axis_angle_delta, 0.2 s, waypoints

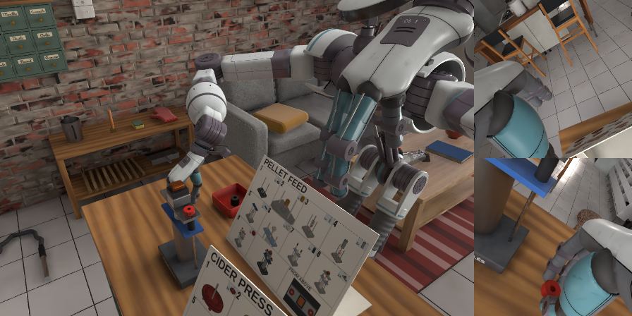R 708 -122 90, 1 1 -100, 100 5 1, 19, tips 22 37 153, 34 76 154, 8 75 154. L 679 524 576, 0 0 -100, -98 -19 0, 119, tips 21 14 152, 30 -130 154, 6 -130 154. Base. Camera 989 773 793, -40 -76 -51, -87 48 -3

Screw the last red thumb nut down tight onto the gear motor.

right position: 0.1 0.3 5.3; rotation: 0.31 0.28 0.91 1.1; gripper: 0.4; thumb: 0.0 1.3 -0.3; index: -0.1 -0.6 -0.2; middle: 0.0 -0.6 -0.2
left position: 0.0 0.0 0.0
base: 0.0 0.0 0.0
